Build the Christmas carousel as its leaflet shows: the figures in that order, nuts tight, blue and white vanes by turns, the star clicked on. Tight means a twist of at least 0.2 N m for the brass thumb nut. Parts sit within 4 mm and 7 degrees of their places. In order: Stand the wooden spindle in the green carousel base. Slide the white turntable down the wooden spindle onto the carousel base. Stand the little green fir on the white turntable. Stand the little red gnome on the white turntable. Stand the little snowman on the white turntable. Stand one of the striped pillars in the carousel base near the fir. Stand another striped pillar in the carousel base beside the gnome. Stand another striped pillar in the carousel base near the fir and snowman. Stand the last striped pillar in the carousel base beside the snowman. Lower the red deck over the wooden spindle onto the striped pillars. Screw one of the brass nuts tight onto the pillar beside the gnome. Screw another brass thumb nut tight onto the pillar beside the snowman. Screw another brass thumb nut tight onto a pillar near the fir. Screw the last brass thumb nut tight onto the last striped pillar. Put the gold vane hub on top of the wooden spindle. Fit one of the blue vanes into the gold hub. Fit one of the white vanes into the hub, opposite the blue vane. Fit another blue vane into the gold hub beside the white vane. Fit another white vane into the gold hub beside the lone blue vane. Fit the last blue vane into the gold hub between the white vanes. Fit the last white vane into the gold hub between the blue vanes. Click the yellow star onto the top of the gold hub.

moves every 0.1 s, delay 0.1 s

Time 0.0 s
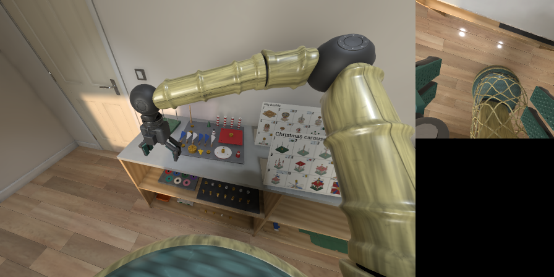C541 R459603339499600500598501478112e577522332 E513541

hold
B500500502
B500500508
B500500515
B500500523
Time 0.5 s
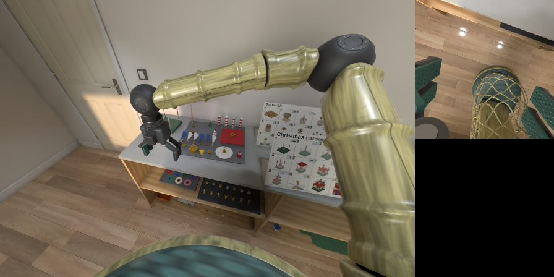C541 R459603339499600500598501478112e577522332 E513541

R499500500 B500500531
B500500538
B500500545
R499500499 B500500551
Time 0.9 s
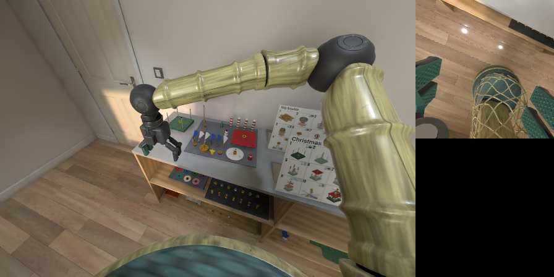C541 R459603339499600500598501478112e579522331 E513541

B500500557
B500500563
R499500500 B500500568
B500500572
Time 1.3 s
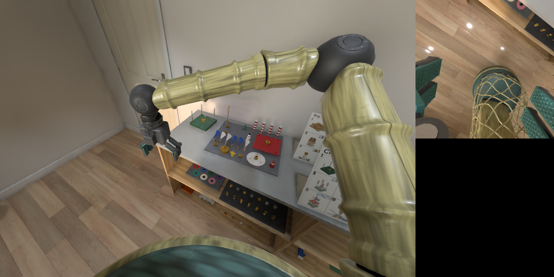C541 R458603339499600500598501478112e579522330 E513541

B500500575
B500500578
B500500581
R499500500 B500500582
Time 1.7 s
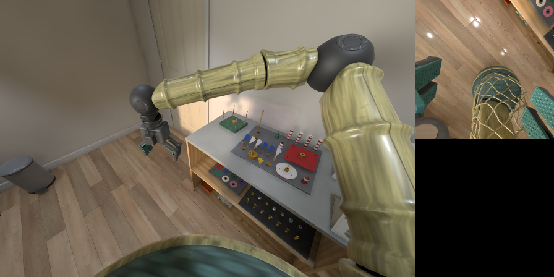C541 R458603339499600500598501478112e580522330 E513541

B500500583
B500500583
B500500582
B500500580
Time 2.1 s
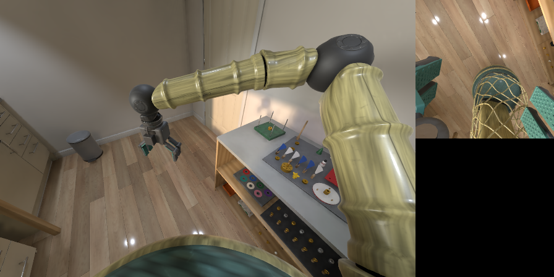C541 R458603339499600500598501478112e580522330 E513541

B500500578
B500500575
B500500572
B500500568
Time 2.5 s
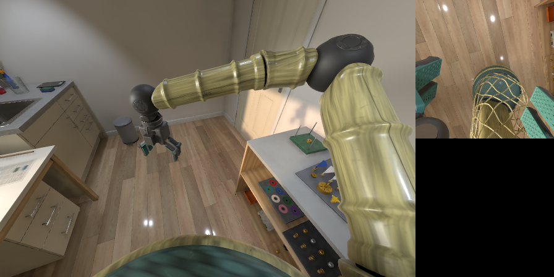C541 R458603339499600500598501478112e579522330 E513541

B500500563
B500500557
B500500551
B500500545
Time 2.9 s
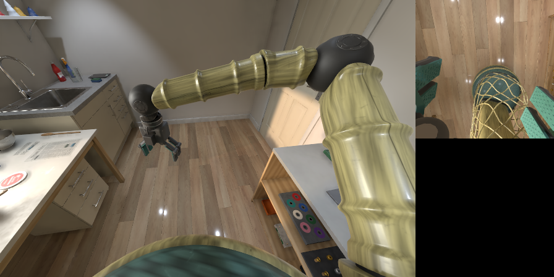C541 R458603339499600500598501478112e578522331 E513541

R501500500 B500500538
B500500531
B500500523
R501499499 B500500515
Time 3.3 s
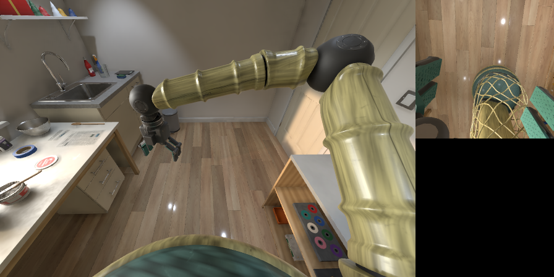C541 R458603339499600500598501478112e576522332 E513541

B500500508
R501500500 B502500502
B507500500
B514500500
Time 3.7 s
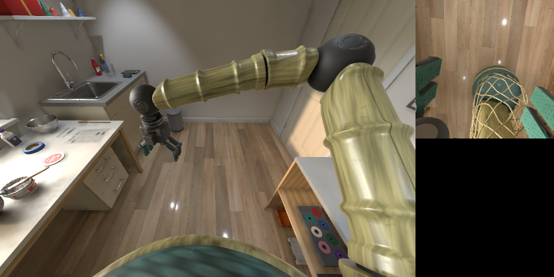C541 R459603340499600500598501478112e577522332 E513541

B522500500
B529500499
B536500499
B542500500
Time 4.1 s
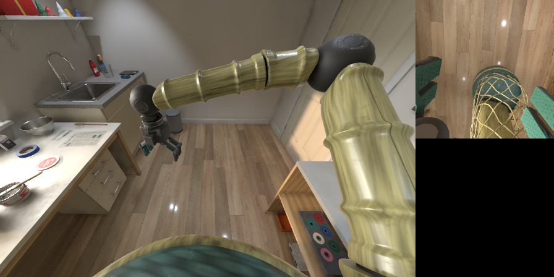C541 R459603339499600500598501478112e576522330 E513541

R500500501 B548500501
B553500500
B557500500
B561500501
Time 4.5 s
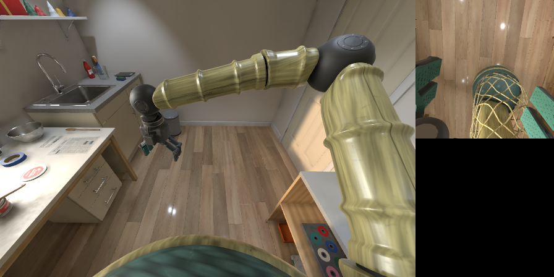C541 R459603339499600500598501478112e576522329 E513541

B565500501
B567500500
B568500500
B569500501
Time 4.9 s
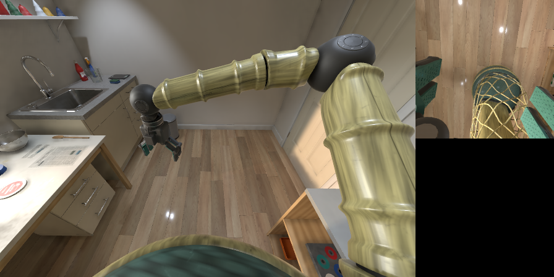C541 R459603339499600500598501478112e576522328 E513541

B569500501
B568500500
B567500500
B564500501
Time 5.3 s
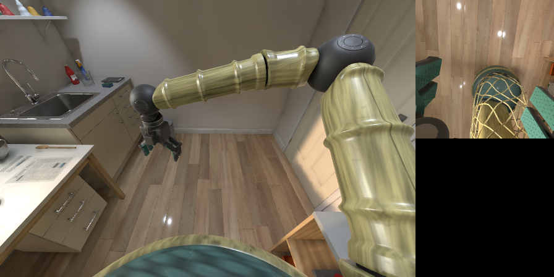C541 R459603339499600500598501478112e577522332 E513541

B561500501
B556500500
B551500500
B547500501
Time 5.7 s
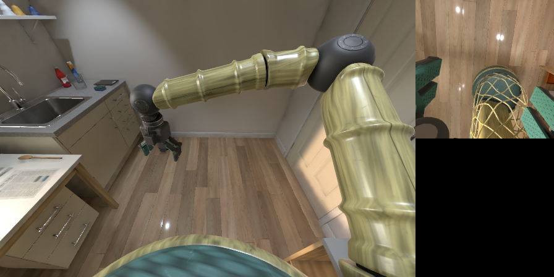C541 R459603339499600500598501478112e576522329 E513541

B541500501
B534500500
B527500500
B520500500
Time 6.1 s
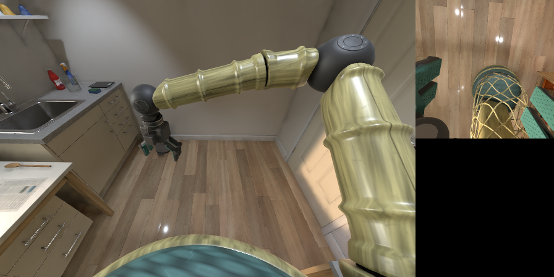C541 R459603339499600500598501478112e576522330 E513541

B513500500
hold
B501500496
B500500490
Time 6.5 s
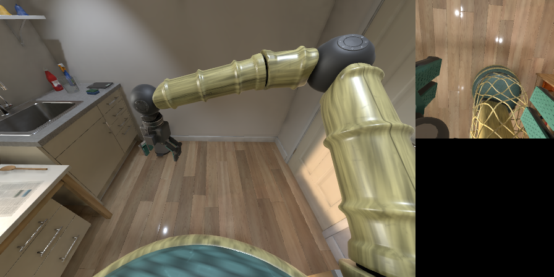C541 R459603339499600500598501478112e577522332 E513541

B499500482
B499500473
R501499500 B500500465
B500500459
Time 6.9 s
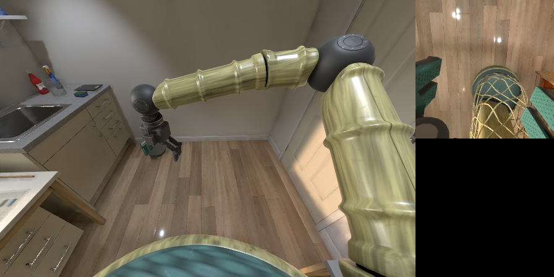C541 R459603339499600500598501478112e575522333 E513541

R501500500 B500500452
B500500445
B500500439
B500500434
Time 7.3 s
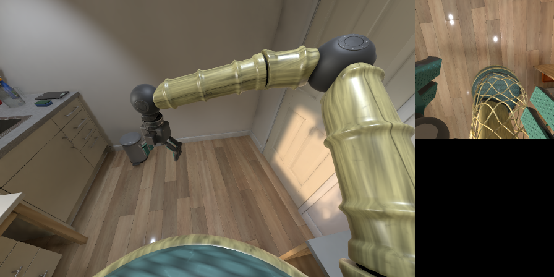C541 R459603339499600500598501478112e574522334 E513541

R501500500 B500500429
B500500425
B500500422
B500500420
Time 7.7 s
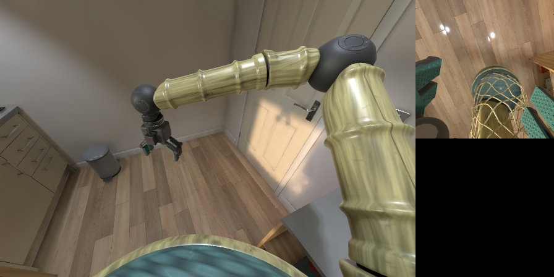C541 R459603340499600500598501478112e574522334 E513541

B500500419
B500500418
B500500418
B500500418
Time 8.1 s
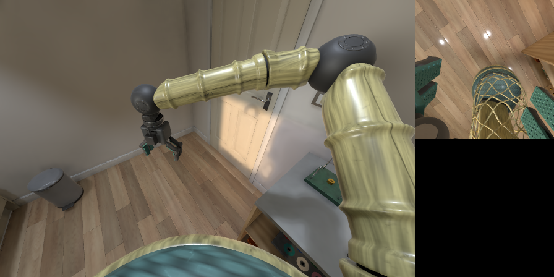C541 R459603340499600500598501478112e577522332 E513541

B500500420
B500500423
B500500426
B500500429
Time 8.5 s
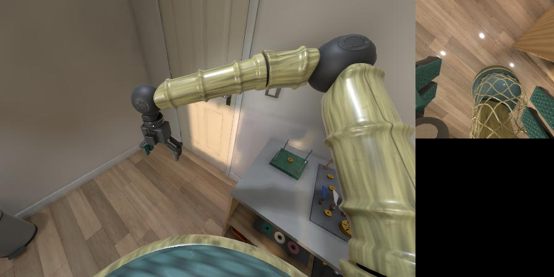C541 R459603340499600500598501478112e574522334 E513541

B500500434
B500500440
B500500446
B500500451
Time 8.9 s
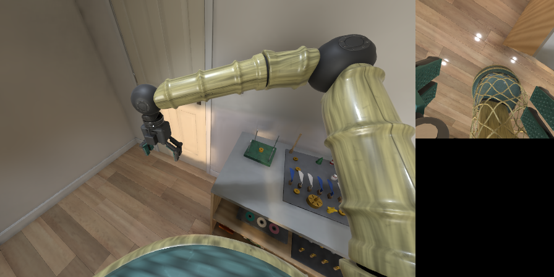C541 R459603340499600500598501478112e575522334 E513541

R499500500 B500500458
B500500466
B500500473
R498500499 B500500481
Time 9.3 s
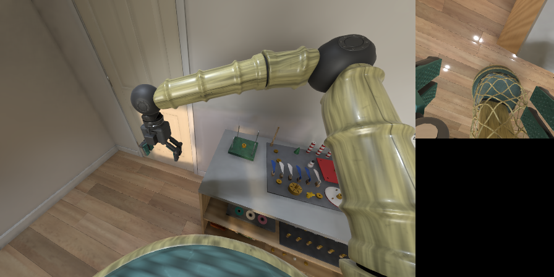C541 R459603340499600500598501478112e576522333 E513541

B500500490
hold
hold
B500500500 E499500
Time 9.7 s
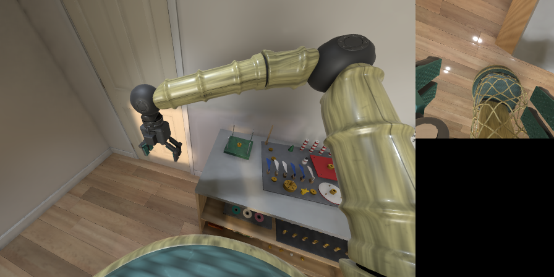C541 R459603339499600500598501478112e577522332 E513541

E486501
E458502
E426504
E401505
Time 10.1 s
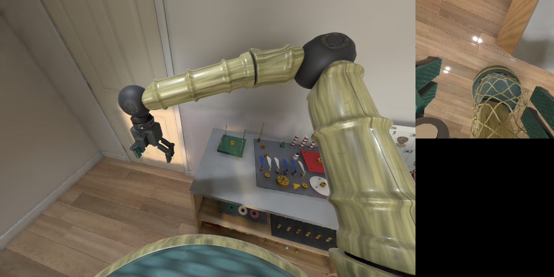C541 R448603335499600500599501488112e566521339 E507541

E395505
E409504
E441503
hold
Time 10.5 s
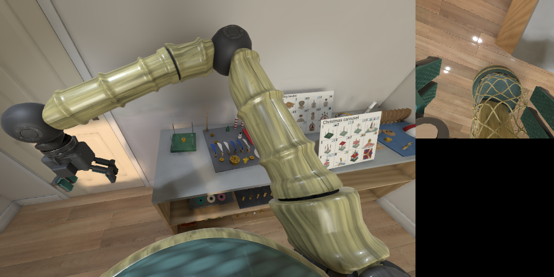C542 R407602302499600500596501529112e513521354 E483542

hold
hold
hold
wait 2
R505491511
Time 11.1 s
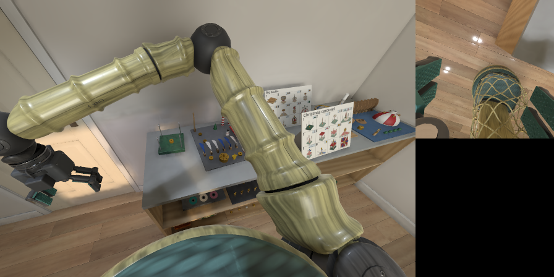C542 R402602296499600500594501535112e505521355 E479542

R511484523500500500460
R518486536500501500460
R522494545500501500460
R522500548500500500460
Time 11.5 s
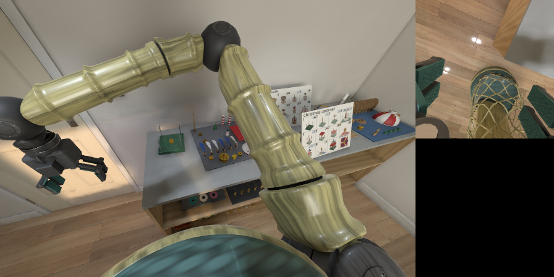C542 R407597305499600500594501535098e513520358 E479542

R522503548500500499460
R523504548500501499471
R522505547
R522505547
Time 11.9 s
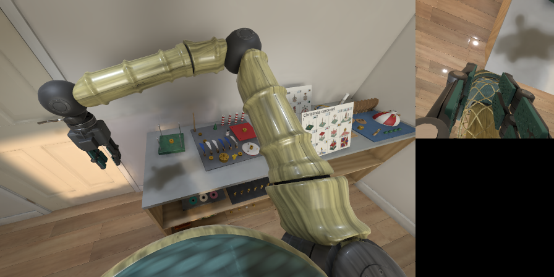C542 R417598326499600499594501534031e530524365 E479542

R522505548501501500500
R523505548
R523505547
R522506547500501499500
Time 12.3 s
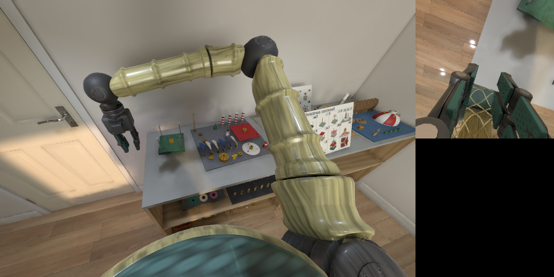C542 R427600348499600500594501533030e545529369 E479542

R522506548
R522505548
R522505548
R522506547501501500500
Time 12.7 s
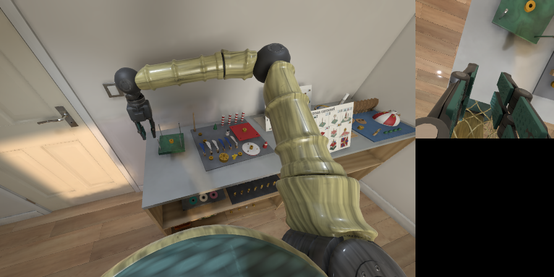C542 R436603369499600499595501533030e556534371 E479542

R522506547
R522505547
R522505547
R522505548500501500500
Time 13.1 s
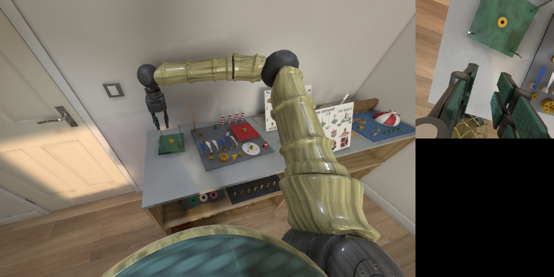C542 R446605390499600499595501532030e565538372 E479542

R522505547
R522505547501501499500
R522505547
R521505547
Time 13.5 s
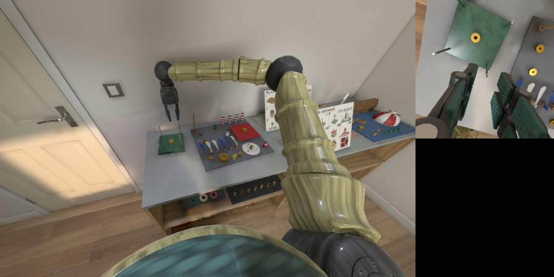C542 R456608411500600499595501531030e570543373 E479542

R522506548
R522507548501501500500
R522508547
R520509544
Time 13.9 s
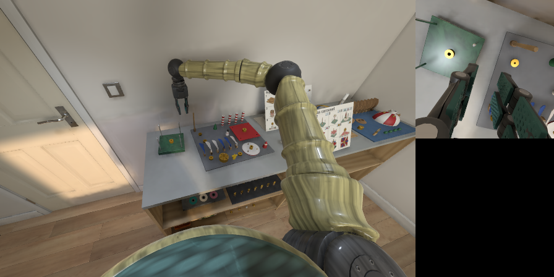C542 R466610432500600499595501530030e570547374 E479542

R518511541
R515513534501501500500
R511514525
R506514514
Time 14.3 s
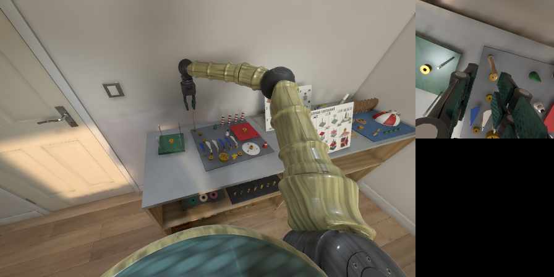C542 R475615451499600499596501529030e568552375 E479542

R501511505
R499506500
hold
hold
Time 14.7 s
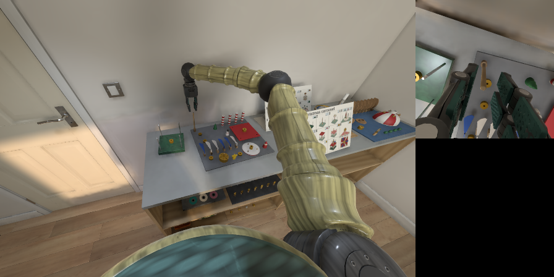C542 R476620455499600500596501529030e567555376 E479542

hold
hold
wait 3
R499511500
R500522501500500499500
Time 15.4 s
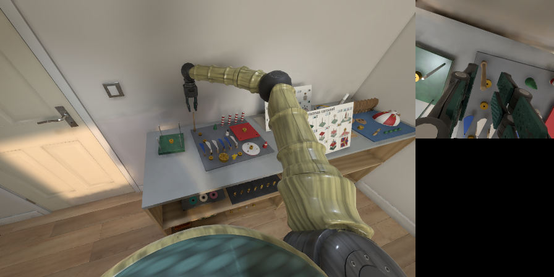C542 R476620455499600500596500529030e567555376 E479542

R500528501
R500526501
R500520499
R500513499
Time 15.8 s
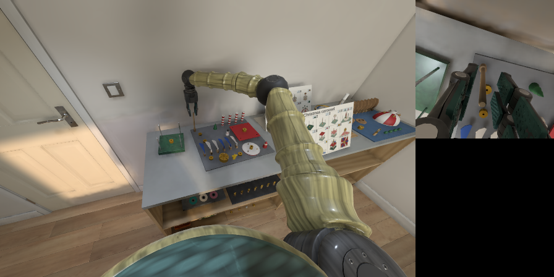C542 R476631455500600500596500529030e566559376 E479542

R500506500
hold
hold
R499499499500500500477
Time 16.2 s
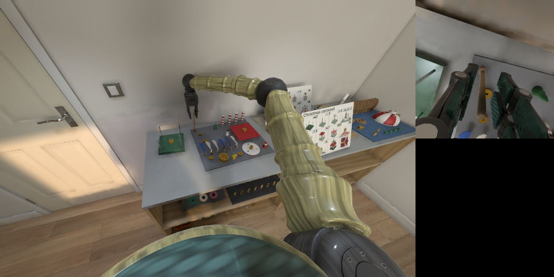C542 R476635455500600500596500529030e566561377 E479542

hold
hold
R500500500
hold
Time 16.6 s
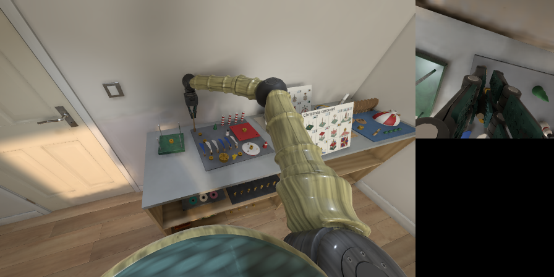C542 R476635455500600500596500529009e566561377 E479542

hold
R500500499500500500497
hold
R500499500
hold
